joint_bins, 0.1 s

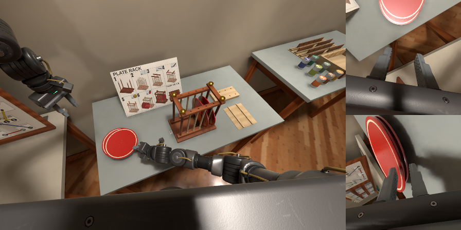R joints 23 4 -76 75 -3 -23 -63, 411 176 827, 39 74 -56, -26 -49 -83, 22. L joints 118 50 -127 111 -69 11 -149, 481 380 1132, 0 0 -100, -89 45 -1, 40. Torso joints 896. Base. Head -4 56. Camera 121 -5 1580, 56 -4 -83, -8 -100 0

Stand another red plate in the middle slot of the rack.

126 127 127 124 134 139 125 51 128 128 128 128 128 128 128 94 128 128 128 128 128 128
